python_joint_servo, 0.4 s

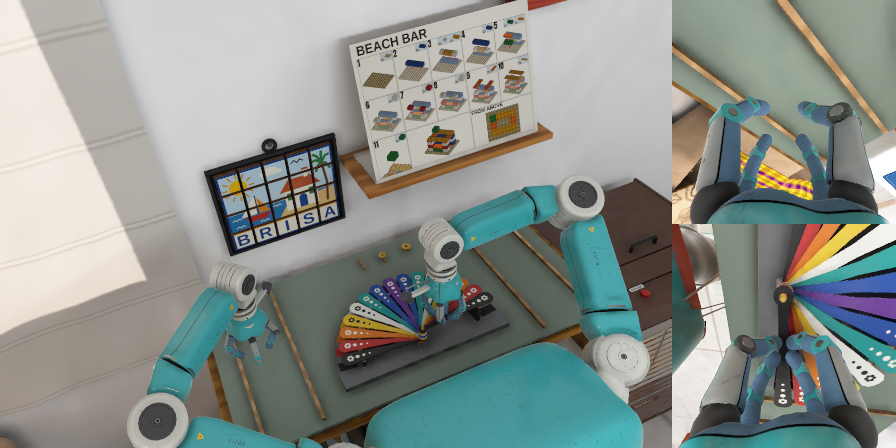R joints 128 49 -78 112 -55 88 -52, 353 -68 84, -5 -1 -100, 78 -62 -3, 11, tips 0 -12 122, 13 0 122, 0 12 122, -14 0 123. L joints 113 86 -78 107 -66 99 -44, 449 336 85, 0 0 -100, -3 -100 0, 45, tips 0 29 123, 30 0 123, 0 -29 123, -29 0 123. Torso joints 192. Base. Camera -361 352 1061, 73 -21 -64, -36 -93 -11
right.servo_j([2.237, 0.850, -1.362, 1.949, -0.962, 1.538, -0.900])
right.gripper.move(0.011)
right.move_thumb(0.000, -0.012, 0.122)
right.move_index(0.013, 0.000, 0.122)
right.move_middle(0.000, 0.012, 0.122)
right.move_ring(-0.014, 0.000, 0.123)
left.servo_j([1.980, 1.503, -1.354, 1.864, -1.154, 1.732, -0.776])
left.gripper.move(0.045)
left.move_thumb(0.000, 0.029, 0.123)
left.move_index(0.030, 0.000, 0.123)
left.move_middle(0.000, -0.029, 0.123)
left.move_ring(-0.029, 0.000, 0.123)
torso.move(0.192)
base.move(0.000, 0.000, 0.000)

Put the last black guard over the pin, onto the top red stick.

right.servo_j([2.236, 0.851, -1.363, 1.950, -0.962, 1.537, -0.900])
right.gripper.move(0.027)
right.move_thumb(0.000, -0.025, 0.123)
right.move_index(0.025, 0.000, 0.123)
right.move_middle(0.000, 0.025, 0.123)
right.move_ring(-0.025, 0.000, 0.124)
